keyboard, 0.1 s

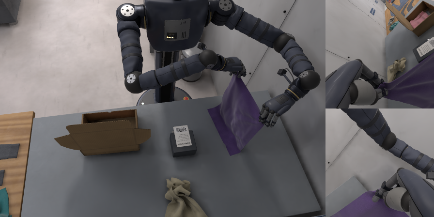R 338 850 668, 31 95 0, 88 -28 38, 0, tips 10 64 116, 21 44 123, 3 72 127, -13 67 121, -28 83 110. L 438 856 436, -13 93 -34, 90 25 35, 0, tips 19 -42 125, 23 -53 127, 7 -46 125, -13 -47 122, -28 -49 109. Base. Camera 1196, 2 87 49, 100 -3 0

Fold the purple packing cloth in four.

R> d8 f9 w3 i1 l1 L> d8 f9 w2 i1
